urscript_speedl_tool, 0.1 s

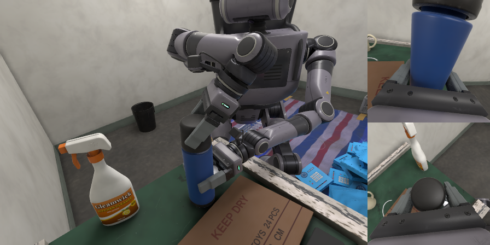R -8 242 379, -65 76 2, 1 -1 100, 76. L -15 380 373, -90 11 -43, -43 0 90, 78. Camera 477, -6 49 87, 99 12 0

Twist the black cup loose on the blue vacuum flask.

speedl(in_tool([0.000, 0.000, 0.000, 0.00, 0.00, 0.00]), a=5) # right
rq_move(77) # right
speedl(in_tool([0.000, 0.000, 0.000, 0.00, 0.00, 0.00]), a=5) # left
rq_move(71) # left
